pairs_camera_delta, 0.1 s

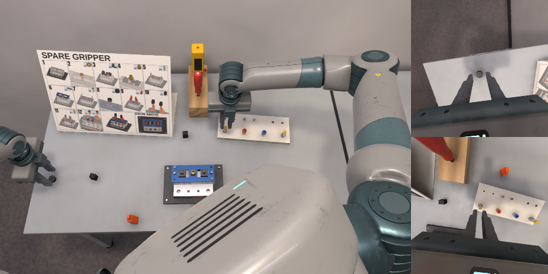R 69 -43 1098, -1 45 89, 100 -3 3, 14. L -517 129 1065, -1 45 90, -2 -90 44, 39. Base. Camera 1053, 1 -44 -90

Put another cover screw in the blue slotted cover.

R: position x=+44 y=-27 z=+29 rotation rx=+0.1 ry=+0.0 rz=+0.5 | L: position x=+0 y=+0 z=+0 | base forward=+0 left=+0 turn_left=+0.0
